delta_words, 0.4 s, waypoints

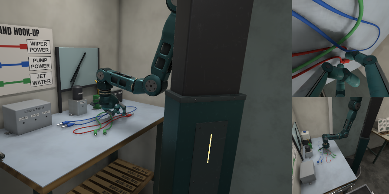R -128 369 1064, 41 76 50, 49 -65 59, 33, tips 0 30 107, 19 11 153, -19 11 153. Base. Camera 391, 1 24 97, 100 -5 0

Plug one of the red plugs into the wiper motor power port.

R down 10 away 25 tipaway 0 close 1t500500500i500500500m500500500 B500500500
